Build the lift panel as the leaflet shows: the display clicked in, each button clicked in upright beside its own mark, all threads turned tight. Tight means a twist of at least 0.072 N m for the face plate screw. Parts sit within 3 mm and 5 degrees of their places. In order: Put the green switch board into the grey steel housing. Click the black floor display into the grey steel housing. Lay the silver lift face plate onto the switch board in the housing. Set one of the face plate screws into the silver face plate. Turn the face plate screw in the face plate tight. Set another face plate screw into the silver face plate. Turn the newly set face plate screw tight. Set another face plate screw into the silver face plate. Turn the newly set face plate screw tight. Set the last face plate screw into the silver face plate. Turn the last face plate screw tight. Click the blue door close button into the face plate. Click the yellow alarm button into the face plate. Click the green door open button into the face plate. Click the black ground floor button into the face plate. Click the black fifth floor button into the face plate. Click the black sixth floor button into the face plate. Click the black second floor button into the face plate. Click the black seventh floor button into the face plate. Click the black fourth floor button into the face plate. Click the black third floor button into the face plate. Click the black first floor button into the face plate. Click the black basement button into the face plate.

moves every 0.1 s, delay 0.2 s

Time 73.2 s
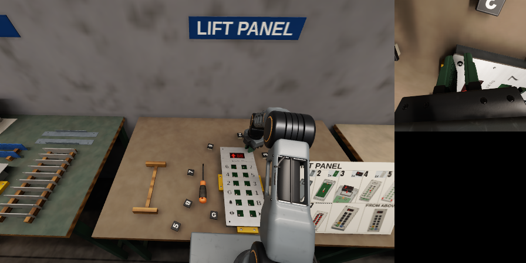C546 R574684388499600500558501418015e560581323

R500500500500444500500
R500500500500443500500
R500500499500444499500
R500500499500443499500
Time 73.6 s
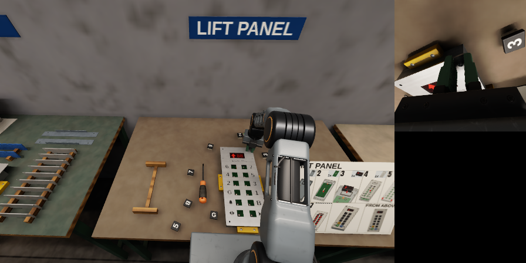C546 R574684389499600500599501490015e560582323

R500500500500443500500
R500500500500443500500
R500500500500444500500
R500500500500443500500
